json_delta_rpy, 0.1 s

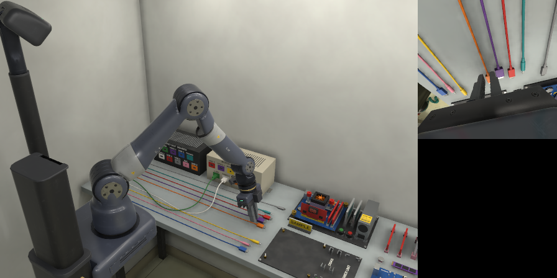R 436 -343 835, -1 -26 -97, 100 -1 0, 14. Base. Camera -652 -841 1825, 74 47 -48, 54 -84 -1

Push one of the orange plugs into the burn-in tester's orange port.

{"arm": {"position": {"x": 0.3, "y": -0.1, "z": -4.6}}}
